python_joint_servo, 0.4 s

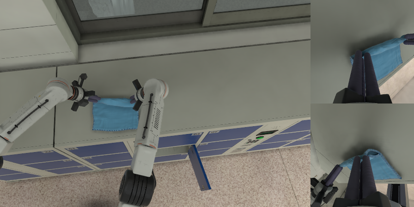R joints 129 16 7 49 41 -89 6, 797 -265 1056, 14 48 -86, 18 -87 -46, 9. L joints 108 8 80 52 -40 -80 -114, 793 -82 1055, 24 -42 -87, -2 -90 43, 9. Torso joints 655. Camera 343 -408 2153, 37 3 -93, 6 -100 0
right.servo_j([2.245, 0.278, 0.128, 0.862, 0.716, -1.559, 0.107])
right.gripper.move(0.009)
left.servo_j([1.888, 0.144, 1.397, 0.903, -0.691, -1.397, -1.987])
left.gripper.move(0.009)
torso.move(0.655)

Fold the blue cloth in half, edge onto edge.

right.servo_j([2.196, 0.242, 0.122, 0.795, 0.692, -1.497, 0.082])
right.gripper.move(0.000)
left.servo_j([1.874, 0.102, 1.381, 0.822, -0.712, -1.389, -2.028])
left.gripper.move(0.004)
